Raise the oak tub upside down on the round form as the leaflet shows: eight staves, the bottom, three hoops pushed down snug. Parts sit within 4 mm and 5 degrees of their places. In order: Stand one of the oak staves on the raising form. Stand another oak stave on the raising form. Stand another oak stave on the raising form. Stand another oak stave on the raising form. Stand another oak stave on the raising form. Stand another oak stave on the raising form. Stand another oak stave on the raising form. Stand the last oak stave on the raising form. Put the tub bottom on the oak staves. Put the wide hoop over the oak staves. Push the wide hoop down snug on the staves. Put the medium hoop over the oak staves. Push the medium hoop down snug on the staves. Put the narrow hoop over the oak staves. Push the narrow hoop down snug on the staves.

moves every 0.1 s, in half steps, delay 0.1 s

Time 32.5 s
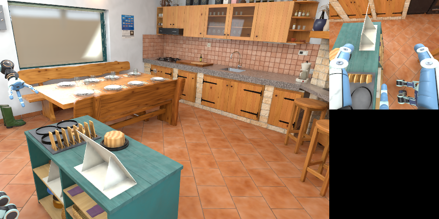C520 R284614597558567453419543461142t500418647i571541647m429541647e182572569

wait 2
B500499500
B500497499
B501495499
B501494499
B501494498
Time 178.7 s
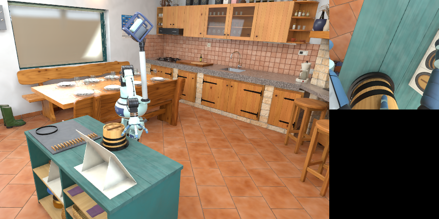C520 R452699637509595470424487436142t500391627i595555629m406555630e428594727

R500512500m498500498
Rm498500498
hold
hold
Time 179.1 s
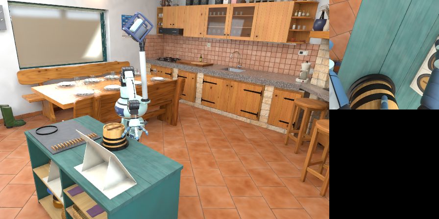C520 R453701637508595470425486436142t500391627i595555629m405556629e429595727

R500490500
R502470496m497499498
R506440494
R506422496m499501499
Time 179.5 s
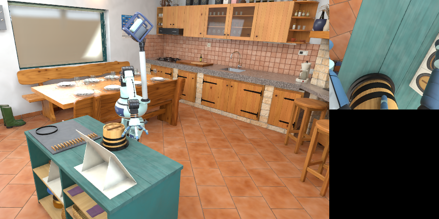C520 R453696636509595470424487436142t500391627i595555629m405554629e429591728

R490426510502498502500
R466446528504496508500
R439470547506494512500
R421490563508492514500
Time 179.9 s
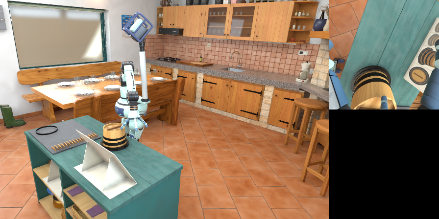C520 R448682640506596471426485434142t500391627i595555629m404555628e425580734

R409500573508492516500
R405502575508490516500
R407502573510490516500
R407504573510492516500
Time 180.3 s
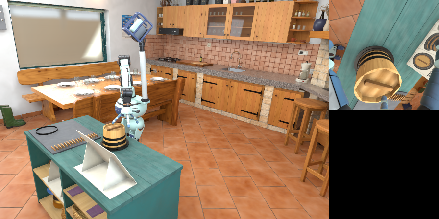C520 R428682656497597477433481428142t500391627i595555629m404555628e417569741

R407504573510492516500
R407502575512490516500
R407502575512490516500
R405504575510492516500
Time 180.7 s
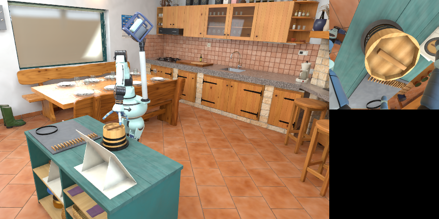C520 R408683673488598483441479422142t500391627i595555629m404555628e409562748

R405504575510492516500
R407502573512490516500
R409504573512492516500
R415508567510492516500
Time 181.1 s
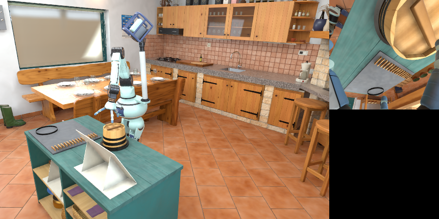C520 R389683687479597488448478417142t500391627i595555629m404555628e404558753

R435522551510494512500
R462538530508496508500
R484554510
R502562498502500504500
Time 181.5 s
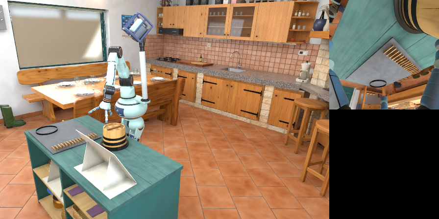C520 R375690699471595493454480413142t500391627i595555629m404555628e398560752

R506560496
R502550498
R498536500
R498524500
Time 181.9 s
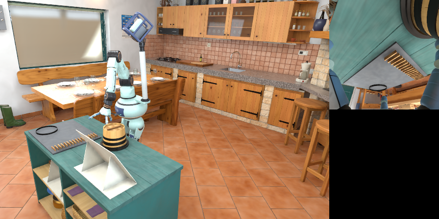C520 R375702699470595494454480413142t500391627i595555629m404555628e398567744

R500512500
hold
hold
hold
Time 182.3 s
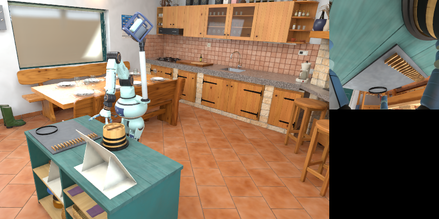C520 R375704699470595492454479414142t500391627i595556628m404555628e397567744

R498486500i501499500
R494466504
R488440510
R478422512500500500500
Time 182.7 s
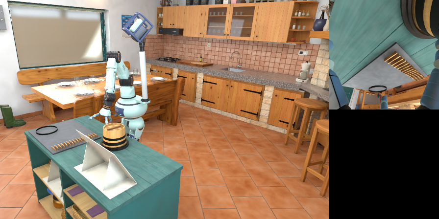C520 R374699699470595493455479413142t500391627i596555628m404555628e398562749

R454426511496502498500
R430446509490506496500
R406472505486508494500
R388492503484508492500
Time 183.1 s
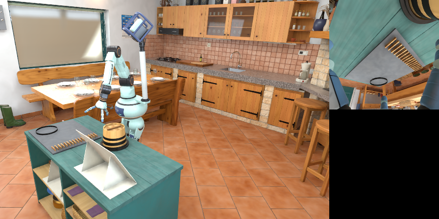C520 R362685701472595488452475416142t500391627i596555629m404555628e391555760

R380500503482510492500
R378500501480510492500
R374502501482510494500
R376510503486510496500
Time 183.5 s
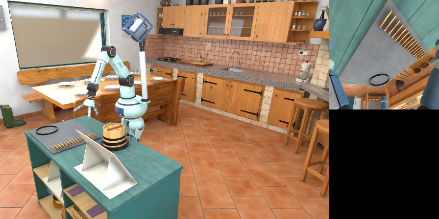C520 R335684702477595477444468424142t500391627i596555629m404555628e377559763

R380518501490510498500
R380526501494512500500
R382532501498514502500
R382534501498514504500
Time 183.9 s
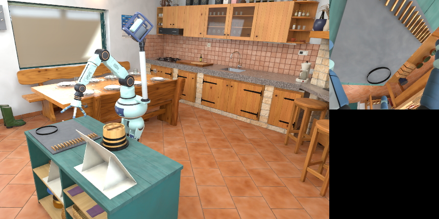C520 R309689702477594474437465431142t500391627i596555629m404555628e363569761

R382534499498512504500
R382534499500512504500
R382534501500512504500
R384534499498514504500
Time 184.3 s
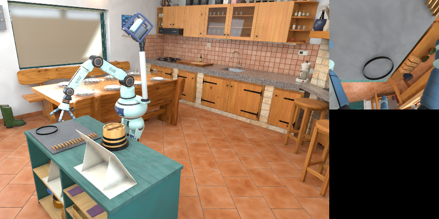C520 R282696702473593476431464438142t500391627i596555629m404555628e349585760

R382532499498514504500
R380528499498512504500
R386522499498512504500
R398518497498512504500
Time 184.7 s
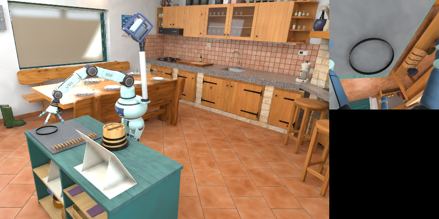C520 R259702702470593477426462444142t500391627i596555629m404555628e340601760

R422514497498508504500
R448512497500506502500
R474506500500504502500
R492504500
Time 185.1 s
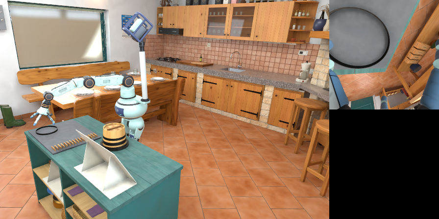C520 R241705703468592479422462450142t500391627i596555629m404555628e333632762

hold
hold
hold
hold
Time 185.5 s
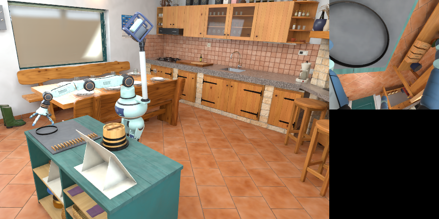C520 R240705703467592479423461450142t500391627i596555629m404555628e334632761

R502512500
R504524502
R508536504
R510540506
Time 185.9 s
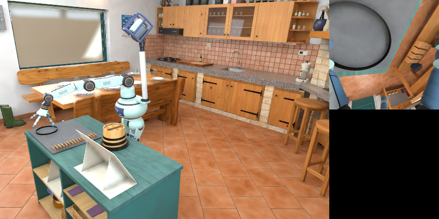C520 R241709703467592479423461450142t500391627i596555629m404555628e334632761

R516534510
R522522514
R528508518
R532502520
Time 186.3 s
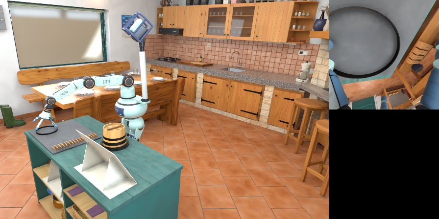C520 R246715706467592478423460450142t500391627i596555629m404555628e334622761

R534500522
R534500522
R534500522
R532498520
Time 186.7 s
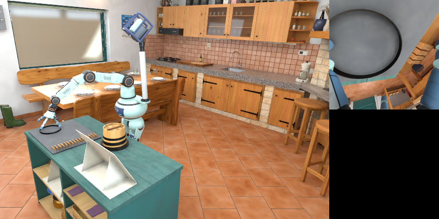C520 R252715710467592478423460450142t500392627i596555629m404555628e335612762

R532498520
R530500520
R526500518
R520496514
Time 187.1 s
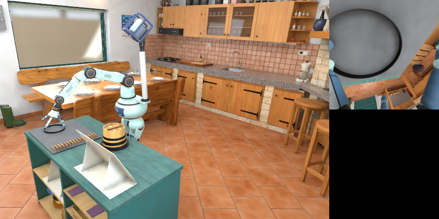C520 R259715715467592478423460450142t500392627i596555629m404555628e338602763

R510484504t500499499
R500470498
R512458506502500500500
R526450518
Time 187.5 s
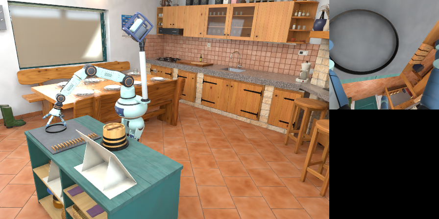C520 R261710716467592479423461450142t500392627i596555629m404555628e339598764

R532456520502500500500t500499500
R528468518504500498500
R516484510
hold
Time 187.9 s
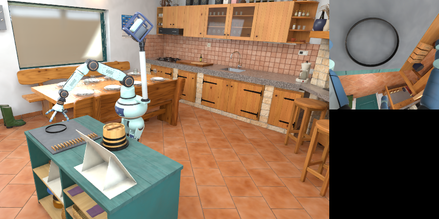C520 R267702720467592480423461449142t500391627i596555629m404555628e343587766

hold
hold
R498510498502500496500
R498522498506500490500
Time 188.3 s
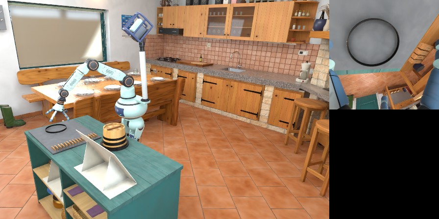C520 R267702720468593481422463449142t500391627i596555629m404555628e343587766

R496536498510500482500
R496548498514500476500
R496554498516500472500
R496552498516500474500
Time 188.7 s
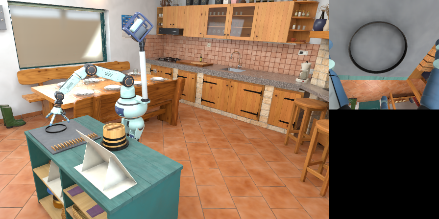C520 R267712720485598491418482446142t500391627i596555629m404555628e338602763

R496550498512500478500
R498544498510500482500t500506505i494497505m506496505
R500532500506500488500t500512510i488494509m512493509
R500522500504500494500i489494508
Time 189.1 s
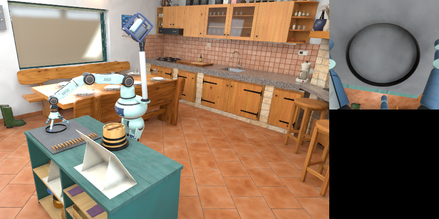C520 R267721720499600499416498445142t500396632i591552633m409552632e334620761

R500510500t500515511i491495506m510494507
Rt500514509i493496504m508495506
Rt500514508i487493509m511494508
Rt500499499m510494508
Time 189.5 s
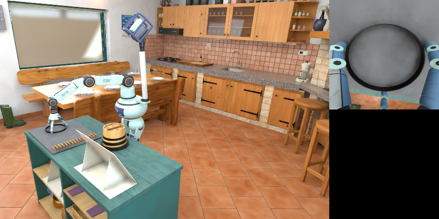C520 R267722720499600500416500445142t500409642i581547639m419547640e334623761

Rt500502500i498498501m503498502
Rt500508503i491495504m511494505
Rt500517506i483491506m519490507
Rt500518507i481490508m521489508
hold
Rt500516506i481490508
